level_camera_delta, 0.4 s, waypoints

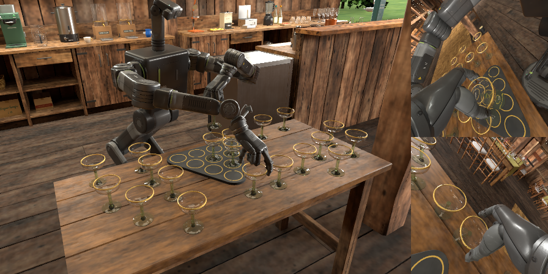R 165 563 925, 0 100 0, 78 0 -63, 96, tips 15 -12 123, 23 101 126, 6 106 126, -10 40 66, -21 39 59. L 28 454 1270, 1 100 -2, 80 0 60, 78, tips 15 -2 125, 24 -97 126, 6 -95 126, -10 -43 56, -22 -42 51. Base. Camera 1423, -1 43 90, 100 2 0

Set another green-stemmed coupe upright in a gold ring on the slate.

R501518501499500499500t500499500i500504498m500500500r500500500l500500499 L500569502495500500485t501461496i498521501m499523497r500501500l501500500 B500500500
